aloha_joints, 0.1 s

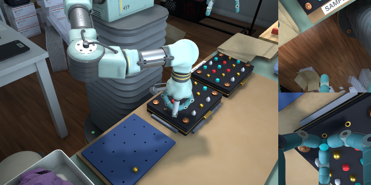R joints 77 37 -87 102 -135 105 92, 489 -170 88, 0 0 -100, -51 86 0, 12, tips 0 -15 132, 13 6 132, -12 6 132. L joints 105 65 -80 131 -116 130 -68, 343 296 304, 0 0 -100, 0 -100 0, 142, tips 0 82 147, 71 -41 147, -71 -41 147. Torso joints 333. Base. Camera 796 -679 661, -53 55 -64, 72 70 1
[1.828, 1.133, -1.396, 2.281, -2.032, 2.262, -1.187, 1.00, 0.000, 0.082, 0.147, 0.071, -0.041, 0.147, -0.071, -0.041, 0.147, 1.337, 0.642, -1.525, 1.782, -2.354, 1.833, 1.598, 0.09, 0.000, -0.015, 0.132, 0.013, 0.006, 0.132, -0.012, 0.006, 0.132, 0.333, 0.000, 0.000, 0.000]

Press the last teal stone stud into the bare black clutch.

[1.828, 1.132, -1.396, 2.280, -2.033, 2.262, -1.187, 1.00, 0.000, 0.082, 0.147, 0.071, -0.041, 0.147, -0.071, -0.041, 0.147, 1.304, 0.635, -1.530, 1.767, -2.371, 1.804, 1.606, 0.00, 0.000, -0.011, 0.130, 0.007, 0.003, 0.128, -0.007, 0.002, 0.128, 0.333, 0.000, 0.000, 0.000]
